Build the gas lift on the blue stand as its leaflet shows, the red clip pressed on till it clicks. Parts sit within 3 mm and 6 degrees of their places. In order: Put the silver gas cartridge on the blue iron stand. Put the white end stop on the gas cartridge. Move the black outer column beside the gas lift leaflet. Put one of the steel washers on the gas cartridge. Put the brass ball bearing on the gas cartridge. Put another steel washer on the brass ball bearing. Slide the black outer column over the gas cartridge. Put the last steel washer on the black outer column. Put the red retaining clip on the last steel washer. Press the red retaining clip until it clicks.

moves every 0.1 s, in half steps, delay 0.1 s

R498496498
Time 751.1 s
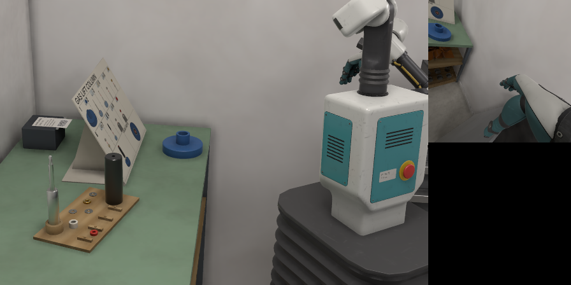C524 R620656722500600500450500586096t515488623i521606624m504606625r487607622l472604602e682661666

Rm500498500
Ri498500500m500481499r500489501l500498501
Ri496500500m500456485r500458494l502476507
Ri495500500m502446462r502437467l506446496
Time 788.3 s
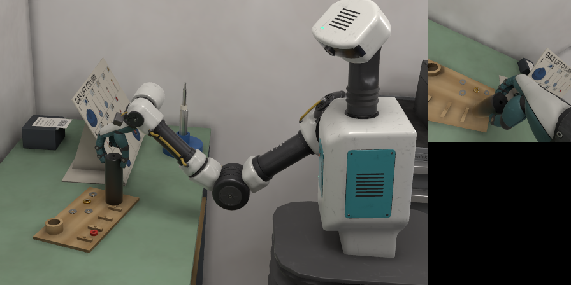C524 R440689637500600500413500549044t515514624i523574625m506573626r490540566l479539559e521689608

Rt501521496i499490498r500500497
Rt501522495i499488497m500487496r500500497l501501497
Rt501522496i499488498r500500497
Rr500500497l500500498
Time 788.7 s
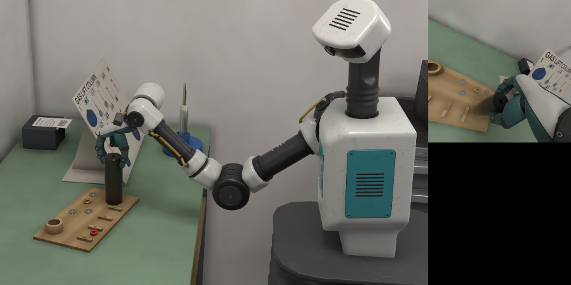C524 R440689637500600500413500549041t515517624i524573625m506573625r490540562l479539556e521689608

Rr500500497l500500498
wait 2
Rt502523496r499501499l500501499
R503498496
R503498494
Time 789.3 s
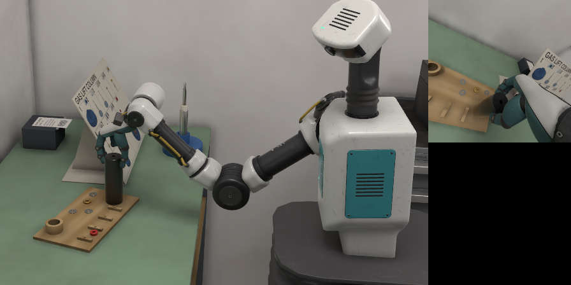C524 R440689637500600500413500549041t515516624i524572625m507572625r490540558l479540552e521689608

Rr500501499l500501499
hold
hold
R502482498m499488497r500502499
R504464501
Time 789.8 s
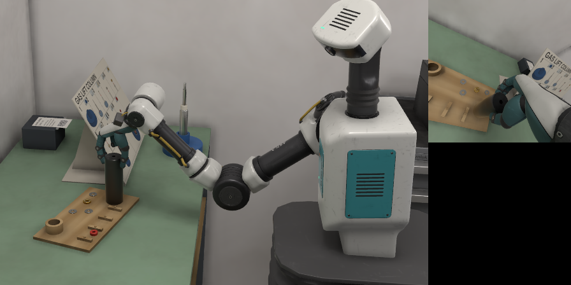C524 R440689636500600500413500549041t515516624i524572625m507572625r490541557l478541551e521690607

R510450510
R522450525
R539464548
R552480567
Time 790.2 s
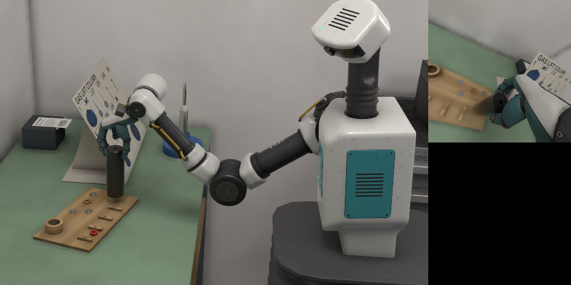C524 R442682639500600500413500549041t515516625i524572625m506572626r490543556l478541551e520687610

R558496577
R558504577
R552512565
R541518549
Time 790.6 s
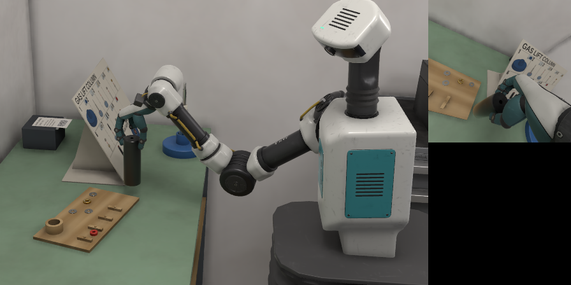C524 R452681653500600500413500549041t515516625i524572625m506572626r490543556l478541551e529689628

R525524527
R512528512500502500500
R504530503
R502526498t503523495i498489497
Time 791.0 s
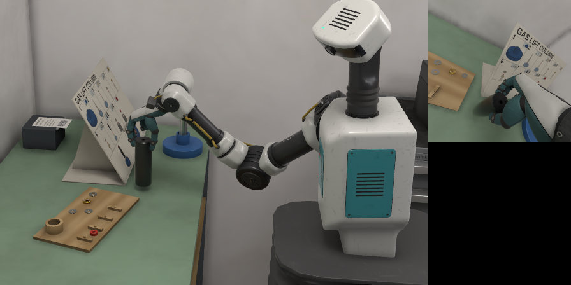C524 R458687661500600500413500550041t515516625i524572626m506572626r490543556l478541551e539690638

R502514498
hold
hold
hold
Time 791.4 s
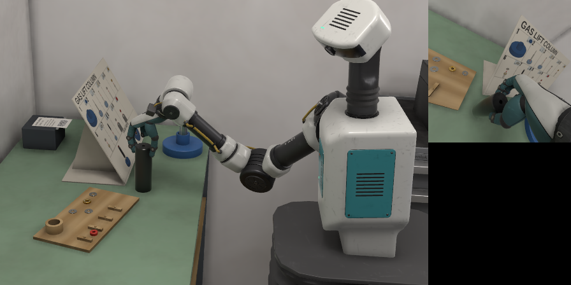C524 R458691661500600500413500550041t516516625i524572625m506572626r490543556l478541551e542692638

R500498498t500512498i499494499m500494498
Rt499500500i500499500m500499500
Rt500498500i500502500m500502500
Rt500497500i500504500m500504500
hold
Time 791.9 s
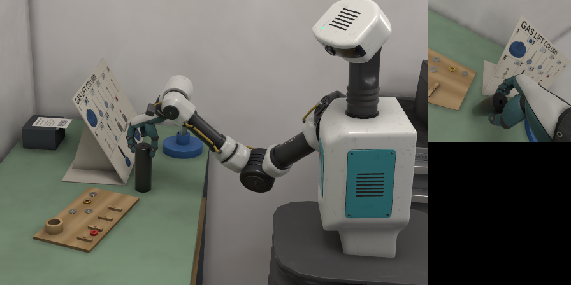C524 R458691661500600500413500550045t517514625i524574625m506574626r490543556l478541551e541692638

hold
R503486496t499490500i500512500m500513500r500499504l500500502
R503472496i500514500m500515500l500499503
R502454498r500498506l501498506
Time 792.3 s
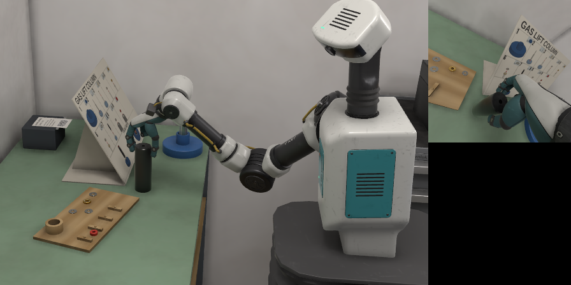C524 R458690661500600500413500550061t516507625i524583626m506583626r490542558l478541552e541692638

R500442498r500500504
R500440498r500501503l500500503
R501450496r500500502l500500502
R503466496t500501500l500500502
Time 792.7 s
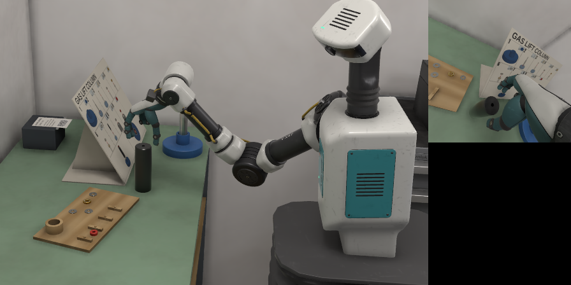C524 R458680661500600500413500550073t515502625i524590625m506591626r490542563l478540557e536688638

Rm501500500r500499501
Rr500499501
Rr500499501
Rr500499501
Rr500500501
Rt499498500i499502500m499494499
Rt500494500i497508500m498477491
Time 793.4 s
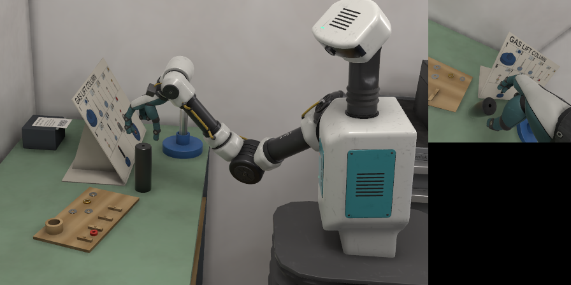C524 R458677661500600500413500550072t515503624i524590625m507591626r490540565l478540559e534686638

Rt500489499i494512499m499458469
Rt500487498i493512498m500462455
Rm502480465
Rt500495499
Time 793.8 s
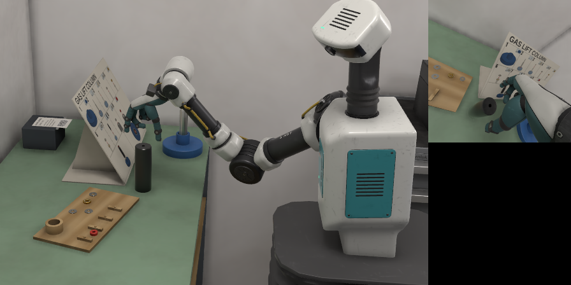C524 R458678661500600500413500550068t515493624i518603624m505548595r490540566l478540559e534686638

Rm500499494
Rm500500495
hold
hold
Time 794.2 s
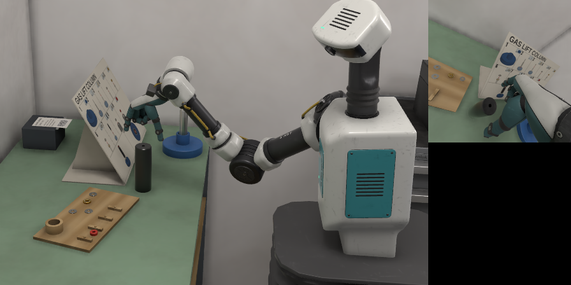C524 R458678661500600500413500550072t515488623i515606623m506543576r490540566l478540559e534686638

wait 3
R501498496t500502501i500498501
R492506488500504500500t500516501i500483499
R482518478500510500500t500517499i500482498
R466532463500516500500t500513497i500487494
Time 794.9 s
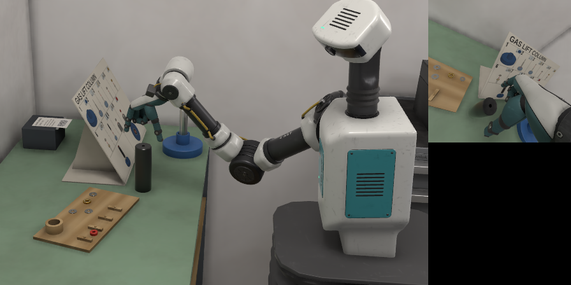C524 R458678661500600500414500550070t515489623i515604624m506544574r490540566l478540559e534686637

R456544453500522500500t500509492i500487484
R448554445500528500500t501511485i501489486
R444558444502530500500t501511486i501490491
R439562449502532500500t501511491i501498498
